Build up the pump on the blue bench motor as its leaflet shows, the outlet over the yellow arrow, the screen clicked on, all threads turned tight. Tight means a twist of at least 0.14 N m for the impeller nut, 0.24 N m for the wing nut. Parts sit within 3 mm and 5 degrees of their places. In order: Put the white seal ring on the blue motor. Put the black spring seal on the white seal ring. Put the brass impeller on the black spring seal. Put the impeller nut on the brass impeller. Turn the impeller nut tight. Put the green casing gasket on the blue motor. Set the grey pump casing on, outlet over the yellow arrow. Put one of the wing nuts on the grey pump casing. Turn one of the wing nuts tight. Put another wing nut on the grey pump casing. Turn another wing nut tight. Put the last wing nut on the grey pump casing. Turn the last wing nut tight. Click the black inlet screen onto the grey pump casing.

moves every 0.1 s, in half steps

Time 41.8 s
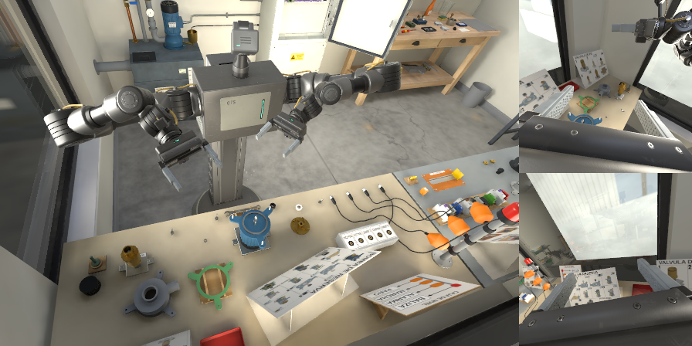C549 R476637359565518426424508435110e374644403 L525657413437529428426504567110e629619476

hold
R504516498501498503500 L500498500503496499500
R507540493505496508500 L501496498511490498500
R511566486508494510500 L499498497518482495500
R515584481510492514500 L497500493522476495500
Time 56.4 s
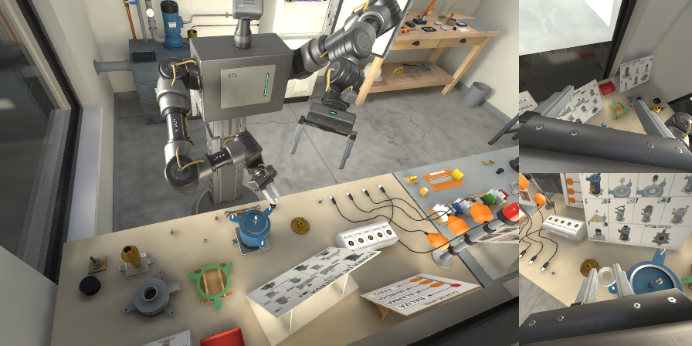C549 R538715397559568456440500420028e454666383 L546616361475561425405499532110e595566467

R421510431501512503500e390470475
R430520439500510500500e384512496
R446518454500508500500
R469510471
R489504488
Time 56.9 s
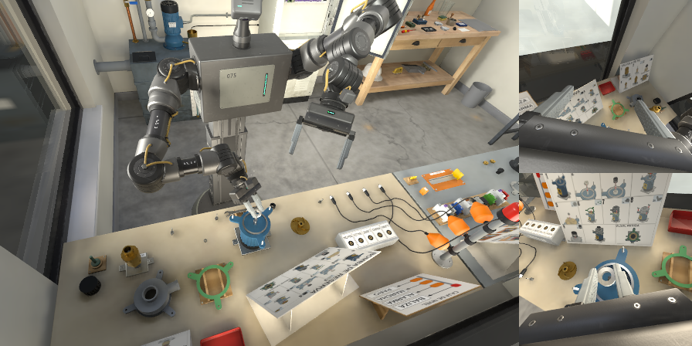C549 R522718383554568452434500425028e431664381 L545616361475562425405500532110e595566467

R498502499
hold
hold
R500510500
R502522501
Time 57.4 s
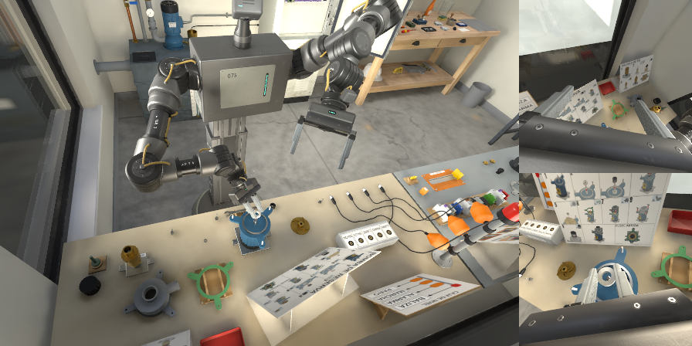C549 R522719383554569452434500425028e430665381 L546616361475561425405500532110e595566467

R502536501501500498500
R500544500
R500552500
R500554500
R497546501498500499500
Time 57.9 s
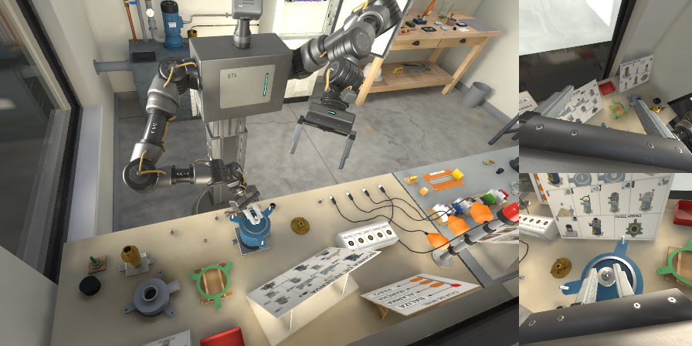C549 R522729383555568451434500425029e422676386 L546616361475561425405500532110e595566467

R496546502
R496548502
R497544501
hold
hold
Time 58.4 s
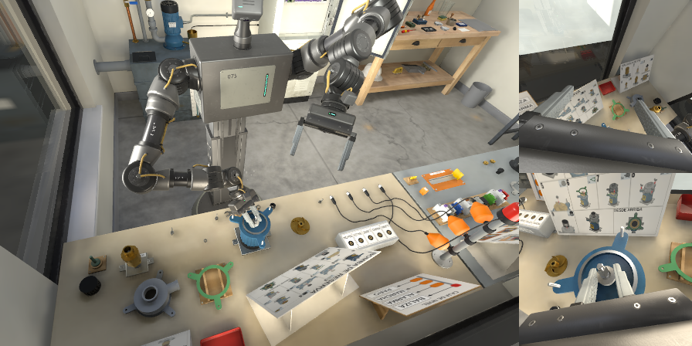C549 R522736383555568452434500425029e420680388 L546617360475562426405499532110e595566467

R502498501500500500515
hold
hold
hold
hold
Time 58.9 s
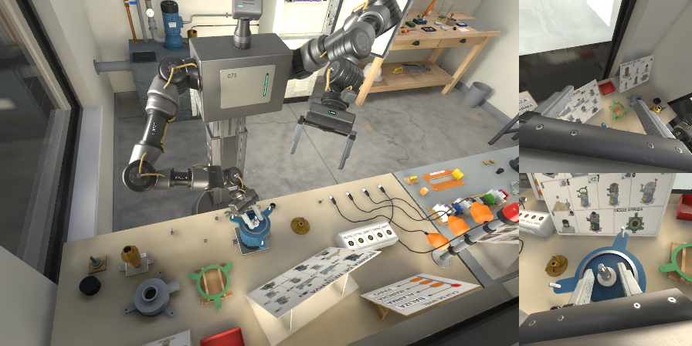C549 R522736383555568452434500425044e421680388 L546616361475561425405500532110e595566467

hold
hold
hold
R496482502 L501528510500502500500
R495464504 L499556521500504500495
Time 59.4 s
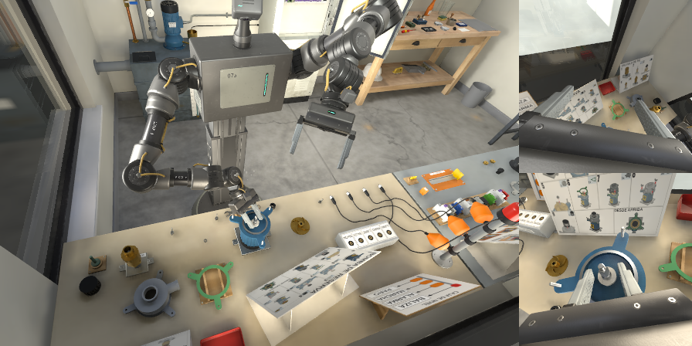C549 R521734384555568452434500425044e421679388 L546618362474561425405500532110e596566467

R497444501500502500500 L500586531500506500500
R502432497498502499500e535446470 L500598533497508501488e536532487
R507414481497502498500 L500608531499508502500
R509402463497504498500 L499612528500508500491
R512408439498504499500 L496612526500508500500
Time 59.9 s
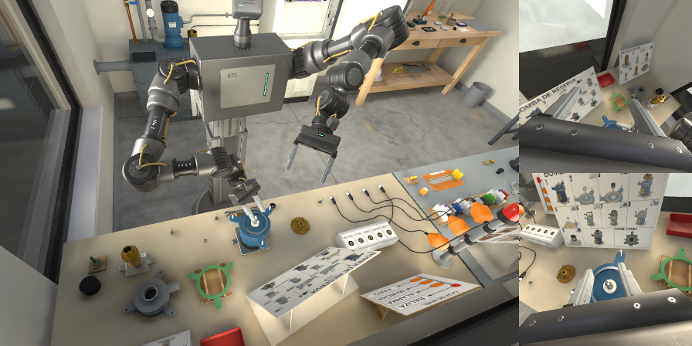C549 R522715380555566450433500426044e428664381 L545643369470561427408500538088e605576463

R518418419498504499500 L496614526500508500492
R516442404498504499500 L497610527499506502500e542580467
R513460393498504496500 L497610531499506502492e543588470
R503480386498504496500 L497608534500508500500e539586475
R492494386496502495500 L498606537498508499492e539594480
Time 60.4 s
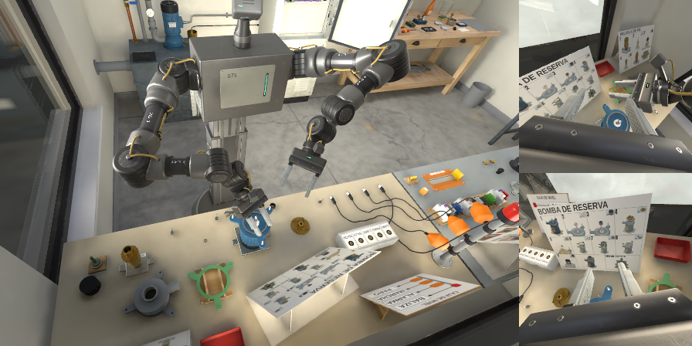C549 R525701355555565447430500429044e425655379 L545672377465560428410500544072e615596455

R467508394495502497500 L498604541497508501500e544604487
R447520408495504497500 L497606546499508502494e549622498
R451530436 L500602549500508500500e547622508
R468536465 L500600552500508500500e537616512
R485526486498500499500 L501600555499508502500e532610518
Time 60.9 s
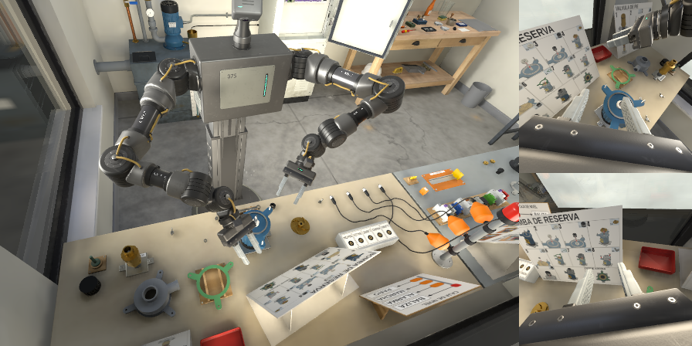C549 R516706335555562444429500430044e414658382 L544699389460560430413500550058e626625454

L500600559499508502500e535620534
L501598562499506502500e536628549
L503592563497506501500
L502592565497508501500
L501592567498508499500
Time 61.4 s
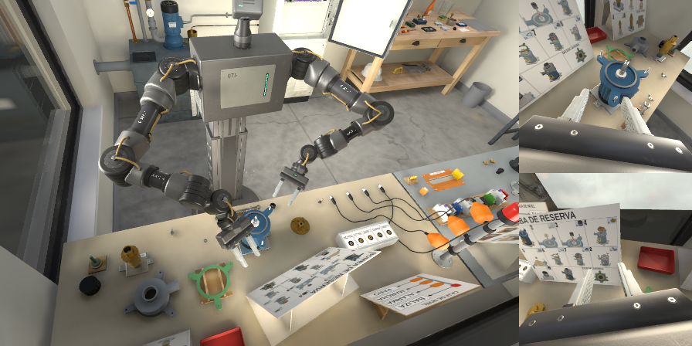C549 R515708334555562444429500430044e413659382 L545725405455558432417500555058e633656466

L499592568500508500500e508600569
L500592571499508502500
L502590572499508502500
L501584569497508501500
L501570555
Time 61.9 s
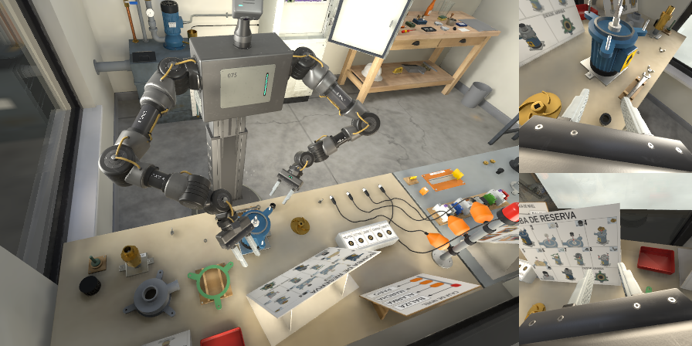C549 R515708334555562444429500430044e413659382 L545748423450558435421500561058e634678482

L499552539500504500500
L500526519
hold
hold
hold
